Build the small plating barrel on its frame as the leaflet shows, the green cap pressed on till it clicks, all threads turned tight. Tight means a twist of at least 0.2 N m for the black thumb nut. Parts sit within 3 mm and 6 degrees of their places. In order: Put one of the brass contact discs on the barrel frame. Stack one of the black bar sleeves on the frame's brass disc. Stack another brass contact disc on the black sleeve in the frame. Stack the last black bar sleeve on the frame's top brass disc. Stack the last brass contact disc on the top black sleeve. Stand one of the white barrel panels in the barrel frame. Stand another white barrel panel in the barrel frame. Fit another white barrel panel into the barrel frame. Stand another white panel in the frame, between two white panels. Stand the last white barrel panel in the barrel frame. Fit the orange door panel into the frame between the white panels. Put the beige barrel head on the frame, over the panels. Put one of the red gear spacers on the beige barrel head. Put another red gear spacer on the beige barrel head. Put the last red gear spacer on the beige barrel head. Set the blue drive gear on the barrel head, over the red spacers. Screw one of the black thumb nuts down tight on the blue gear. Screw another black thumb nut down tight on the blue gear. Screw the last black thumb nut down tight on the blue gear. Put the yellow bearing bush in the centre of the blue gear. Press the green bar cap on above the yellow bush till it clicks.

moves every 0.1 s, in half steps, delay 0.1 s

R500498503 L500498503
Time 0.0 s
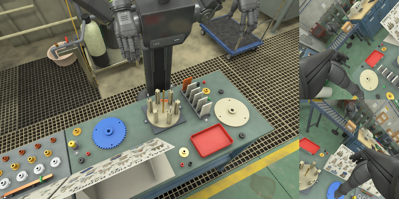C556 R482596365500600500523500403081t513490603i518589604m503590605r489590602l476588586e417569432 L571594388500600500476500597081t513510603i518411604m503410605r489410602l476412586e610567470

hold
Li501500500r500509501l500502501
L500500503m501500500r500536496l502520506
Li502500500m502500500r502554473l505545497
Lr502544457l506552473
Lr502520462l504533460
hold
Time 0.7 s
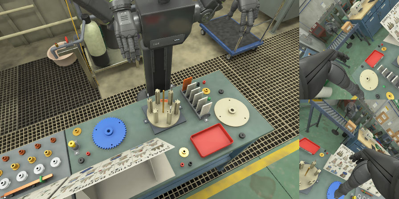C556 R482596365500600500523500403081t513490603i518589604m503590605r489590602l476588586e417569432 L571594388500600500476500597081t513510603i520411604m505410605r491466569l482465573e610567470

Ll500500488
Lr500500498l501500498
L502498503r500500498l500500498
L511496504497498500500
L525492509497496500500r500500498e505502516
L545486516494492499500e507504532
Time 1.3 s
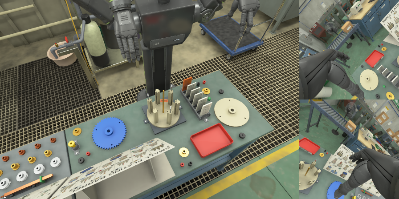C556 R482596365500600500523500403081t513490603i518589604m503590605r489590602l476588586e417569432 L571594388500600500476500597081t513511603i520411604m505410605r491467557l482468551e611567470

L565480526493488500500e512508549
L587476534491484502500e516514563
L604476543490480503500e520522575
L620478554490478503500e523530586
L631482565489478506500e528542595
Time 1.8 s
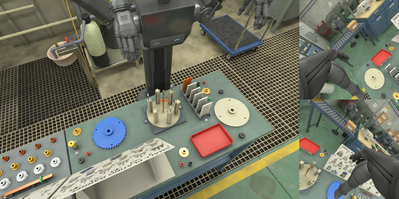C556 R482596365500600500524500403081t513490603i518589604m503590605r489590602l476588586e417569432 L584591392499600495469504595081t513511603i520411604m505410605r491467556l482468550e613569480

L639492575487480510500e533556598
L639504582487482513500e537572600
L636522585488484517500e539586596
L626540582489490521500e542600587
L612558573490498523500e543610573
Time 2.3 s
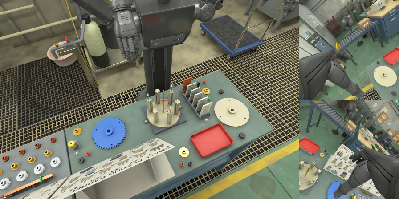C556 R482596365500600500524500403081t513490603i518589604m503590605r489590602l476588586e417570432 L610590405493599486456510589081t513511603i520411604m505410605r491467556l482468550e620581499

L591576556491506525500e547622555
L567588537491516525500e547626535
R498500501 L541596514493524523500e547624509
L513596490493534520500e548620483
L484592469494542515500e547608459
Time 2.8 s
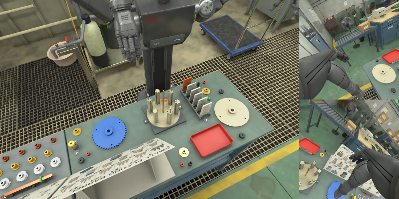C556 R482596365500600500524500403081t513490603i518589604m503590605r489590602l476588586e418569432 L628606416473594479460509591081t513511603i520411604m505410605r491467556l482468550e631609509

L458582452493548508500e545596440
L436568440496552501500e543576421
L420554435495556494500e538554412
L407542435497558487500e532532407
L402530442498556481500
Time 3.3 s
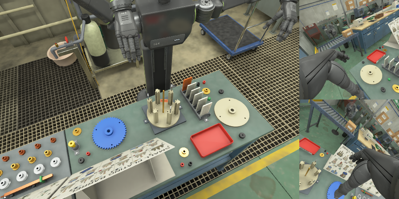C556 R483596365500600500523500403081t513490603i518589604m503590605r489590602l476588586e418569432 L619621406463592486492511599081t513511603i520411604m505410605r491467556l482468550e639624496

L402522449497554477500e516500407
Re499498498 L409516457498550474500e510482419
L418512465498544471500e503468429
L426508473498540468500e499454440
L437506480500536467500e497452447
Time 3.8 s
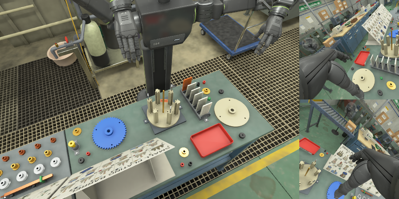C556 R482596365500600500523500403081t513490603i518589604m503590605r489590602l476588586e417569432 L604625397473596496524511596081t513511603i520411604m505410605r491467556l482468550e642623482

L450504488501528469500e495454461
L464504492501522472500e494456472
L474502495500518477500e492460476
L480502497500514480500e493466485
L487502500500510487500e494476489
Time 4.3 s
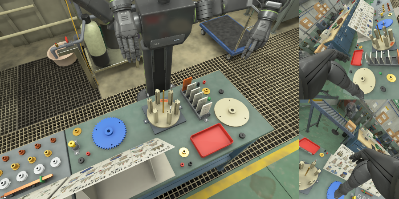C556 R482596365500600500523500403081t513490603i518589604m503590605r489590602l476588586e417570432 L594627394493600500545503589081t513511603i520411604m505410605r491467556l482468550e641614474

L491500502500506490500
hold
hold
hold
hold
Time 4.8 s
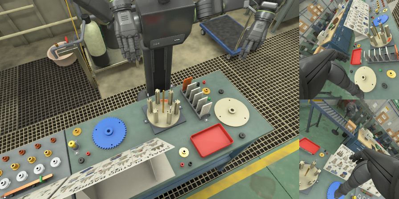C556 R482596365500600500523500403081t513490603i518589604m503590605r489590602l476588586e417569432 L593627394500600500549500587081t513511603i520411604m505410605r491467556l482468550e640611473

hold
hold
L497498502
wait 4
Rr500497501
Ri501500500m501500500r500480499l501490505
Ri502500500r501451484l504464503
Rm502500500r502449462l506447484
Rr502467458l505458462
Rr501490472l502482463
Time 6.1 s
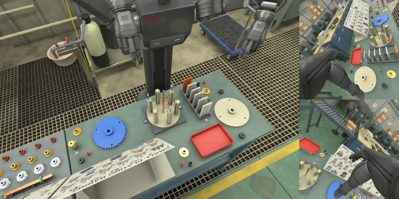C556 R482596365500600500523500403081t513490603i520589604m505590605r491536577l481541581e417569432 L593627394500600500549500587081t513511603i520411604m505410605r491467556l482468550e640611473

Rl500498479
Rr500500497
Rr500501496l500500497
R492498503499502498500r500500498
R481496502499504498500r500500498
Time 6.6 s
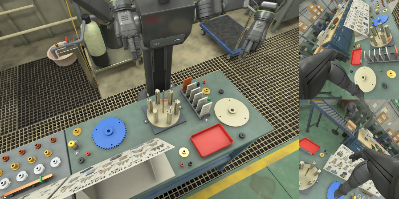C556 R482596365500600500523500403081t513489603i520589604m505590605r491533558l482533551e417569432 L593627394500600500549500587081t513511603i520411604m505410605r491467556l482468550e640611473

R464494500496508495500r500500499e483508518
R443490498495512494500e474514528
R423490499493518490500e464522538
R404490501493522488500e454532545 L498498504
R390496502492524483500e445542550
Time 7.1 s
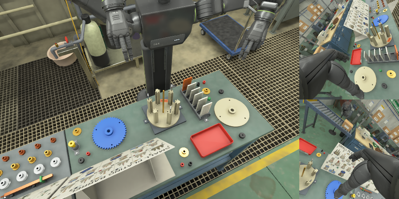C556 R475595365503600498518497402081t513489603i520589604m505590605r491533556l482533550e413572436 L593627394500600500549500587081t513511603i520411604m505410605r491467556l482468550e640611473

R380502504493524481500e438554553
R374512507494526476500e435568553
R375526508495524474500e432582550
R382540508498522471500e433594541
R398554505498516468500e435608530
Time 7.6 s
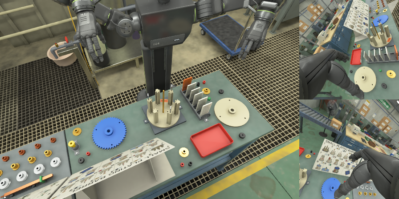C556 R451596365519598491499491400081t513489603i520589604m505590605r491533556l482533550e398587448 L593627394500600500549500587081t513511603i520411604m505410605r491467556l482468550e640611473

R421568503501510469500
R449578496503502468500e449620496
R481584489504494469500e460618475
R512584483505488471500e470618455
R544580479508484474500e481608436
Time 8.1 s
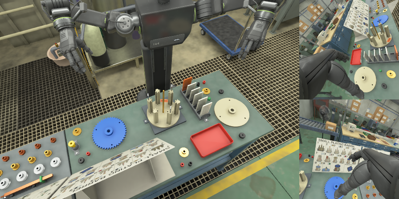C556 R438610364540591491493493400081t513489603i520589604m505590605r491533556l482533550e388611448 L593627394500600500549500587081t513511603i520411604m505410605r491467556l482468550e640611473

R571572478511480479500e492592421
R595562479512476486500e504570404
R611550483512474493500e515548398
R621538490510472503500e527528394
R623526496507474510500e533504396 Le498496501
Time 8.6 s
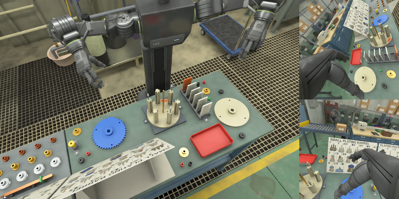C556 R452622360551586502505500400081t513489603i520589604m505590605r491533556l482533550e388623434 L593627394500600500549500587081t513511603i520411604m505410605r491467556l482468550e640611473

R619518504503474518500e539482404
R611512510498478524500e541460415
R597508514496480531500e543438429
R579506515493486533500e541428445
R561504514491492537500e539420459
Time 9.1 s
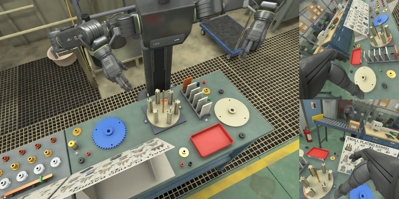C556 R474627360540591513522504402081t513489603i520589604m505590605r491533556l482533550e395620416 L593627394500600500549500587081t513511603i520411604m505410605r491467556l482468550e640611473

R541502511490496536500e538420473
R526500508488500537500e535418486
R512498506488504534500e530424497
R504496505488506530500e526430505
R497494502488506527500e522440509
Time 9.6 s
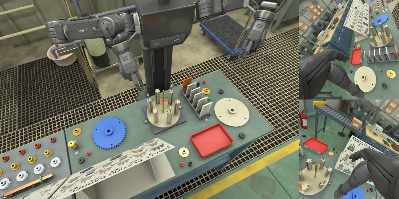C556 R482628362514599507523503403081t513489603i520589604m505590605r491533556l482533550e403602411 L593627394500600500549500587081t513511603i520411604m505410605r491467556l482468550e640611473

R491494502490506523500e519450511
R490494500491506517500e516460511
R491496502494506512500e510470510
R494496502
R497498502498502504500
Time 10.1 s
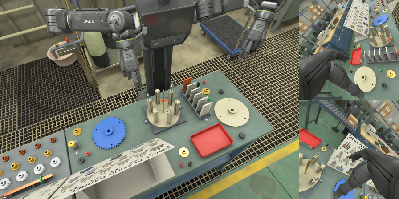C556 R481627362501600500519500402081t513489603i520589604m505590605r491533556l482533550e406594413 L593627394500600500549500587081t513511603i520411604m505410605r491467556l482468550e640611473

hold
R498498501
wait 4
R498498504
hold
hold
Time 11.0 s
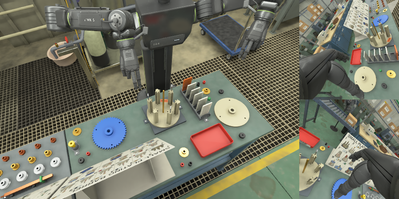C556 R480627362500600500519500402081t513489603i520589604m505590605r491533556l482533550e406594413 L593627394500600500549500587081t513511603i520411604m505410605r491467556l482468550e640611473

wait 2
R500492503e500492500 L498492501e500494497
R500478503e500478500 L498478501e500478497
R500458503e500460500 L498458501e500460497
R498440504e502446499 L500440503e499446498
R498432504e502440499 L500432503e498438497
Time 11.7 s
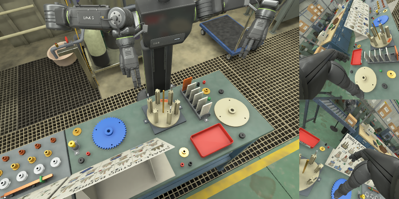C556 R480624362500600500519500402081t513489603i520589604m505590605r491533556l482533550e406592413 L593624394500600500549500587081t513511603i520411604m505410605r491467556l482468550e640608473

R497432502e502438499 L500432503e499438498
R498436501e502438499 L500436503e499438498
R498442501e502440499 L498442501e500440500
R500454503e499446498 L498454501e501448502
R500472503
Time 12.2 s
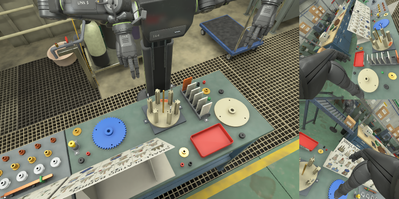C556 R480611362500600500519500402081t513489603i520589604m505590605r491533556l482533550e406580413 L593611394500600500549500587081t513511603i520411604m505410605r491467556l482468550e640596473

hold
hold
hold
hold
B500496503
B500485512
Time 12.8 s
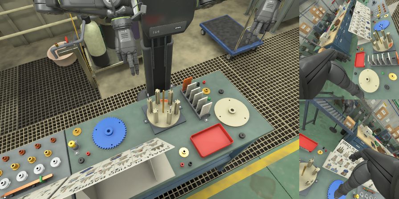C556 R480608362500600500519500402081t513489603i520589604m505590605r491533556l482533550e406575413 L593608393500600500549500587081t513511603i520411604m505410605r491467556l482468550e640592473

B500470523
B500456534
B501447540
B502442544
B502443543
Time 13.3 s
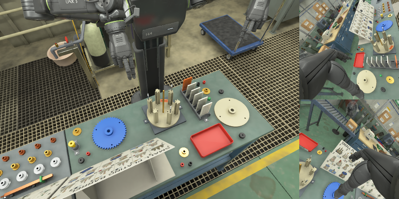C556 R473608354500600500529500404081t513489603i520589604m505590605r491533556l482533550e392576395 L582608398500600500540500592081t513511603i520411604m505410605r491467556l482468550e618592482

B501449540
B500459532
B500472521
B500488509
hold
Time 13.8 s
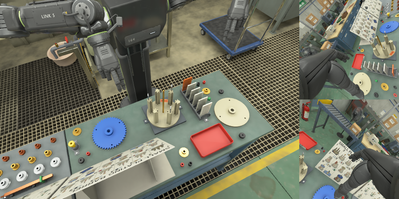C556 R467608345500600500539500408081t513489603i520589604m505590605r491533556l482533550e385575379 L570608400501600500529500596081t513511603i520411604m505410605r491467556l482468550e600592488

hold
hold
hold
hold
hold
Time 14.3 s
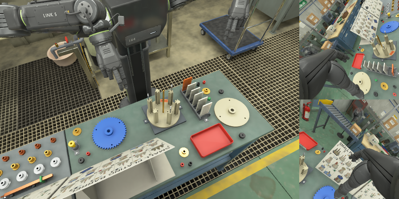C556 R469608345500600500540500408081t513489603i520589604m505590605r491533556l482533550e384575379 L572608401500600500529500596081t513511603i520411604m505410605r491467556l482468550e600592488

hold
hold
L501518504t500497501i500505501m500503500
L498538501t500492501i500511501m500508500
L497570502t500488501i500514501m500512500
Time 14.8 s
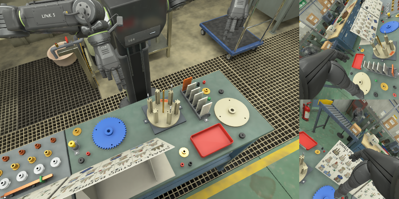C556 R468608345500600500540500408081t513489603i520589604m505590605r491533556l482533550e384575379 L571608401500600500529500596081t513510603i520412605m505411605r491467556l482468550e600592488

L498596501t500488500i500512500m500512500
L500622503t500489500i500511500m500512500
L500638503t500488500i500511500m500512500
L498646504t500486500i500511500m500512500
L498650504t500489500i500505500m500511500
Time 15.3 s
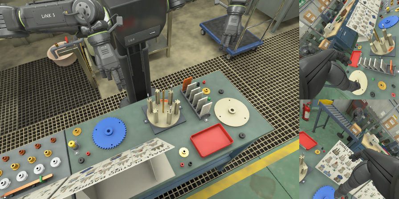C556 R468608345500600500540500408081t513489603i520589604m505590605r491533556l482533550e384575379 L571630400500600500529500596045t513491605i520434606m505431605r491467556l482468550e601602492

L497650502t500496500i500504500m500505500
L497652502t500497500m500503500
L498652504t500494499i500506499m500503499r500499499l500500499e502522493
L498650504t500499500i500501500m500501500e503516485
L498644504e508518474
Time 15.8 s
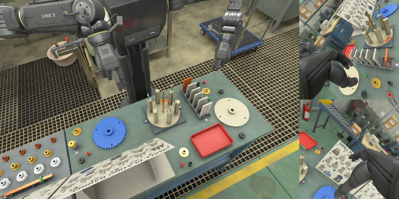C556 R468608345500600500540500408081t513489603i520589604m505590605r491533556l482533550e384575379 L571657400500600500529500596029t513482604i520440605m505440605r491466556l482468550e601607493

Re502504499 L500634503t500502500l501500500e507522470
L500614503
L500588503
L497554502
L497528502
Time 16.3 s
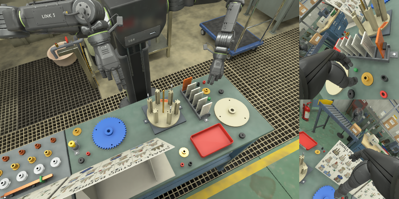C556 R468608345500600500540500408081t513489603i520589604m505590605r491533556l482533550e384576379 L571684401500600500529500596029t513482604i520440606m505440605r492466555l482468550e602611487

hold
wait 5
L500498500
hold
hold
L500498500
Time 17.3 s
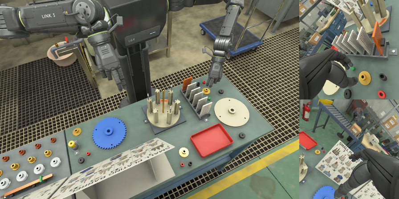C556 R468608345500600500540500408081t513489603i520589604m505590605r491533556l482533550e384576379 L571686400500600500529500596029t513482604i520440606m505440605r492466555l482468550e602612486

hold
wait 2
L500516503
L498536504
L498558504
L498570504
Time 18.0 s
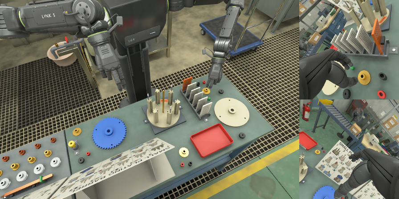C556 R468608345500600500540500408081t513489603i520589604m505590605r491533556l482533550e384576379 L571690401500600500529500596029t513482604i520440606m505440605r492466555l482468550e603613485

L500568503
L498558501498500501500
L498542501
L497530502t500498500i500504500m500503500
L498518504t500496500i500506500m500505500
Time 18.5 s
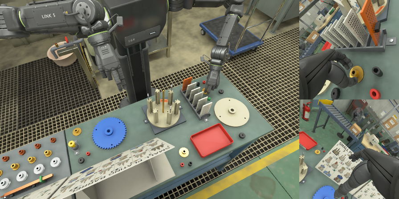C556 R468608345500600500540500408081t513489603i520589604m505590605r491533556l482533550e384576379 L571701400500600500529500596029t513482604i520440606m505440605r492466555l482468550e603616481

L500510503t500496500i500506500m500505500
Lt500496500i500506500m500505500
Lt500497500i500506500m500505500
Lt500497501i500507500m500505500
Lt500496500m500505500
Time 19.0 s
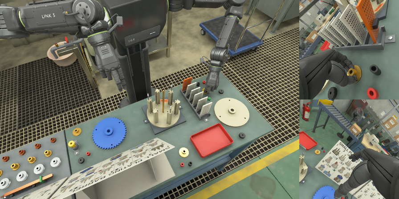C556 R468608345500600500540500408081t513489603i520589604m505590605r491533556l482533550e384576379 L571703401500600500529501596015t513477605i520449606m505448605r492466555l482468550e603617480

L498500501t500501500i500501499m500505500
Lt500495499i499504499m500502499
Lt501490497i499506498m500503498r500500498l500499499
L498496501t501489497l500500498
L498480501r500500497
L497458500l501500498
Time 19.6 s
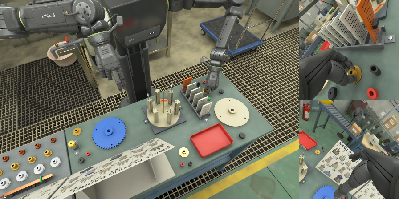C556 R468608345500600500540500408081t513489603i520589604m505590605r491533556l482533550e384576379 L571703401500600500529500596013t513476604i521451606m505450605r492466554l482467548e603617480

L493428498r500500498l501500498
L488402497m500504498r500500498
L477378490t501490498i498506498r500500498l500500498
L465366484t501489497i498507497m500505497r500500498
L449362473t502488496i498508497r500500498l500500498
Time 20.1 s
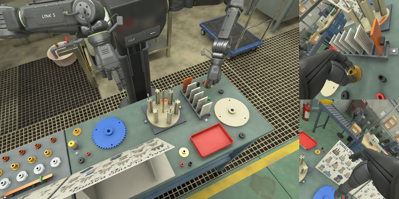C556 R468608345500600500540500408081t513489603i520589604m505590605r491533556l482533550e384576379 L570687399500600499529501596013t513476604i520451606m506450605r492466551l482467546e603613485

L437364468r500500498l500499498
L424372460i499507498r500499498
L415378455
L405388449
L398396447e489440387
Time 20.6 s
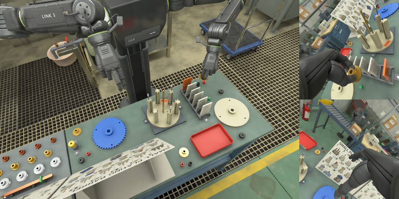C556 R468608345500600500539500408081t513489603i520589604m505590605r491533556l482533550e384576379 L557661392500600500529500596012t513475604i521451606m506450604r492465548l482466543e603607479

L390406443e479430377
L385416440i498508497r500499499l500499499
L380426436500500500500
L376438434
L372452432
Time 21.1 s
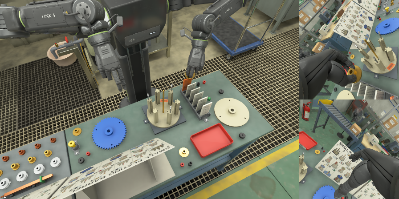C556 R468608345500600500539500408081t513489603i520589604m505590605r491533556l482533550e384576379 L535644380500600500529500596012t513475604i521452606m506450604r492464547l482465543e599594455

L372468432e420460367
L383494436e421476381
L398518447
L428538462
L456548479
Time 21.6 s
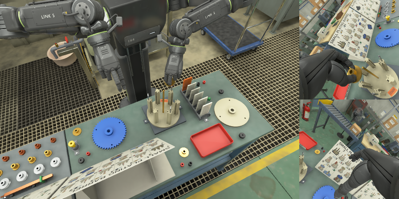C556 R468608345500600500539500408081t513489603i520589604m505590605r491533556l482533550e384575379 L512641367500600501529499596012t513475604i521452606m506450604r492464547l482465542e585587430

L478538491
L493524498
hold
hold
hold
